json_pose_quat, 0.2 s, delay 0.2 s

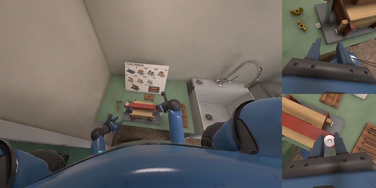R 394 -201 171, 41 14 -90, 32 -95 0, 30. L 350 132 107, 55 -46 -70, -64 -76 -1, 44. Base. Camera 98 -10 870, 53 -7 -85, -14 -99 0
{"right": {"position": [0.394, -0.201, 0.171], "rotation": [0.035, -0.962, -0.160, -0.218], "gripper": 0.030}, "left": {"position": [0.350, 0.132, 0.107], "rotation": [0.130, 0.866, -0.318, 0.362], "gripper": 0.044}, "base": [0.000, 0.000, 0.000]}

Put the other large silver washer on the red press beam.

{"right": {"position": [0.393, -0.201, 0.173], "gripper": 0.044}}
